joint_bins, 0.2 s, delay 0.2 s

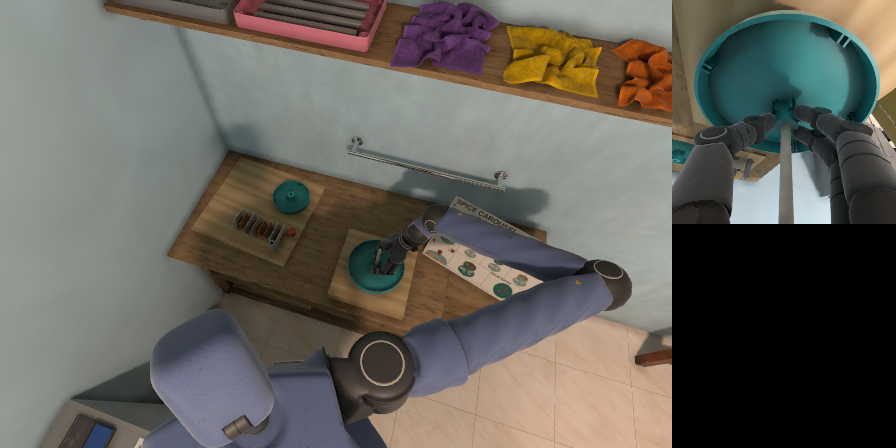R joints 79 89 -102 127 -54 5 -44, 475 -424 119, 7 43 -90, -98 19 2, 21, tips 0 -22 176, 15 22 177, -15 22 177. Torso joints 736. Base. Camera 25 -134 1371, 46 -13 -88, -27 -96 0

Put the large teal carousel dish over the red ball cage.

128 128 128 128 128 128 128 41 128 120 130 128 135 130 128 135 130 128 128 128 128
